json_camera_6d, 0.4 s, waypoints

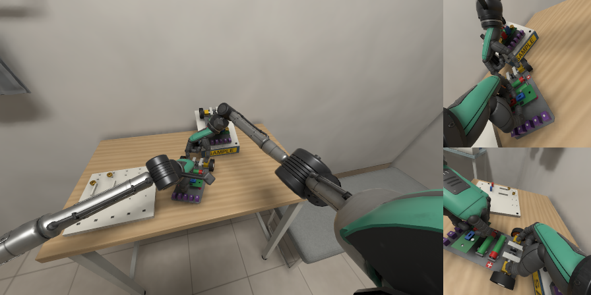R -99 46 644, -8 94 33, -99 -11 7, 37, tips 16 11 125, 15 83 126, 6 43 75, -10 40 66, -21 39 59. L -118 126 560, -7 72 69, -11 68 -72, 9, tips 17 -29 107, 18 -63 107, 6 -44 67, -10 -42 59, -22 -40 54. Base. Head -24 34. Camera 1346, 4 -78 -63
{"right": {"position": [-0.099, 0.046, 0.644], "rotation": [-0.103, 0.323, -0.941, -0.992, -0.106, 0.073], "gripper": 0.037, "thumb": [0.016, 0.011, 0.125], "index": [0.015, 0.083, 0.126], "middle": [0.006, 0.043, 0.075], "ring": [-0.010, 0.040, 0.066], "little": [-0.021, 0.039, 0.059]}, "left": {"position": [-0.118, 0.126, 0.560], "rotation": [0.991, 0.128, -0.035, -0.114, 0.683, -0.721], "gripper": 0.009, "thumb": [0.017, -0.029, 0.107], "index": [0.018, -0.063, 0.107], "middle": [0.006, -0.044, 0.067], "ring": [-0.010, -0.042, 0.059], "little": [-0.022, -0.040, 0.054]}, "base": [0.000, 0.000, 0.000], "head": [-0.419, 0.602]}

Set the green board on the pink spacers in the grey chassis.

{"right": {"position": [-0.098, 0.054, 0.651], "rotation": [-0.101, 0.319, -0.942, -0.991, -0.112, 0.068], "gripper": 0.035, "thumb": [0.011, 0.013, 0.124], "index": [0.014, 0.082, 0.125], "middle": [0.006, 0.043, 0.075], "ring": [-0.010, 0.041, 0.066], "little": [-0.021, 0.039, 0.059]}, "left": {"position": [-0.119, 0.133, 0.565], "rotation": [0.991, 0.132, -0.024, -0.108, 0.681, -0.724], "gripper": 0.000, "thumb": [0.017, -0.032, 0.105], "index": [0.018, -0.058, 0.105], "middle": [0.006, -0.044, 0.067], "ring": [-0.010, -0.042, 0.059], "little": [-0.021, -0.040, 0.054]}, "base": [0.000, 0.000, 0.000], "head": [-0.417, 0.601]}
